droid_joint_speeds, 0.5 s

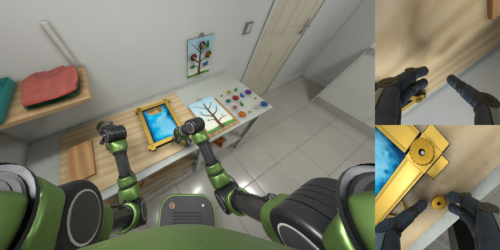R joints -27 8 111 29 -89 139, 458 35 826, 0 0 -100, -25 -97 0, 35, tips 0 -26 146, 12 26 147, -12 25 146. L joints 18 -3 125 -39 -65 -119, 518 447 900, 50 26 -82, 19 90 40, 31, tips 0 25 145, 12 -24 146, -12 -23 146. Torso joints 543. Base. Head 0 55. Camera 104 1 1538, 57 0 -82, 0 -100 0

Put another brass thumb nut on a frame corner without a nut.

[0.00, 0.00, 0.00, 0.00, 0.00, 0.00, 1.00, 0.000, 0.051, -0.023, 0.000, -0.040, -0.014, 0.000, -0.042, -0.014, 0.00, 0.00, 0.00, 0.00, 0.00, 0.00, 0.75, 0.000, 0.000, 0.000, 0.000, 0.000, 0.000, 0.000, 0.000, 0.000, 0.000, 0.000, 0.000, 0.000, 0.00, 0.00]
